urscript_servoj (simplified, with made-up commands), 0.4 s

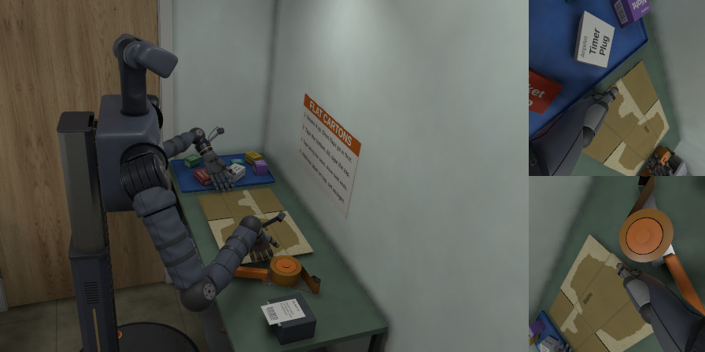R joints 22 31 -52 109 44 -57 133, 448 19 106, 7 96 -28, 38 -29 -88, 29, tips 55 104 74, 26 140 101, 4 156 99, -18 148 94, -39 121 88. L joints -9 28 38 86 79 -93 65, 399 417 109, 31 -95 -10, -35 -21 91, 29, tips 57 -103 74, 26 -141 101, 6 -154 101, -17 -146 96, -39 -121 88. Torso joints 770. Base. Camera 75 -1348 1153, 23 84 -50, 97 -22 8
right: servoj([0.3866, 0.5474, -0.9102, 1.9069, 0.7717, -0.9866, 2.3138])
right: rq_move(178)
right: set_thumb([0.055, 0.104, 0.074])
right: set_index([0.026, 0.140, 0.101])
right: set_middle([0.004, 0.156, 0.099])
right: set_ring([-0.018, 0.148, 0.094])
right: set_little([-0.039, 0.121, 0.088])
left: servoj([-0.1587, 0.4845, 0.6586, 1.5066, 1.3717, -1.6215, 1.1307])
left: rq_move(177)
left: set_thumb([0.057, -0.103, 0.074])
left: set_index([0.026, -0.141, 0.101])
left: set_middle([0.006, -0.154, 0.101])
left: set_ring([-0.017, -0.146, 0.096])
left: set_little([-0.039, -0.121, 0.088])
set_torso([0.770])
set_base([0.000, 0.000, 0.0000])

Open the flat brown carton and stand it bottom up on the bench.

right: servoj([0.3465, 0.5906, -0.8510, 1.8985, 1.0078, -0.8182, 2.1988])
right: rq_move(182)
right: set_thumb([0.056, 0.105, 0.074])
right: set_index([0.026, 0.143, 0.098])
right: set_middle([0.005, 0.152, 0.102])
right: set_ring([-0.017, 0.145, 0.097])
right: set_little([-0.040, 0.123, 0.085])
left: servoj([-0.1524, 0.4582, 0.6453, 1.5118, 1.3849, -1.6227, 1.1472])
left: rq_move(183)
left: set_thumb([0.056, -0.104, 0.075])
left: set_index([0.026, -0.144, 0.097])
left: set_middle([0.004, -0.153, 0.103])
left: set_ring([-0.018, -0.145, 0.098])
left: set_little([-0.040, -0.123, 0.085])
set_base([0.000, 0.000, -0.0004])
